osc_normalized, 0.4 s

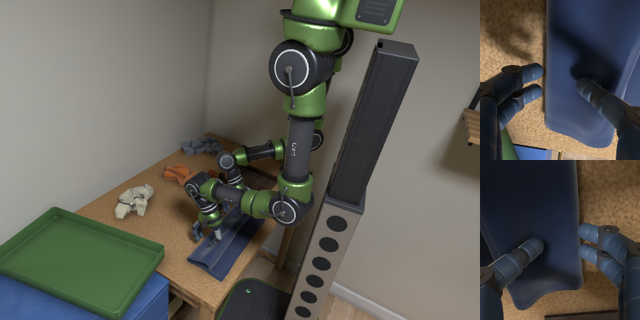R 271 -28 48, 4 0 -100, 99 -14 4, 34, tips 0 -25 145, 12 25 147, -12 25 147. L 296 171 51, 10 -2 -99, -99 13 -10, 33, tips 0 25 145, 12 -25 147, -12 -25 147. Base. Camera -36 956 939, 25 -81 -52, -92 -37 13

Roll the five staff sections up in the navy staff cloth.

[-0.081, 0.012, 0.000, 0.000, 0.000, 0.000, 0.44, 0.000, -0.007, -0.002, 0.000, 0.000, 0.000, 0.000, 0.000, 0.000, -0.078, 0.009, -0.003, 0.004, 0.018, 0.001, 0.44, 0.000, -0.001, -0.001, 0.000, 0.000, 0.000, 0.000, 0.000, 0.000, 0.000, 0.000, 0.000]
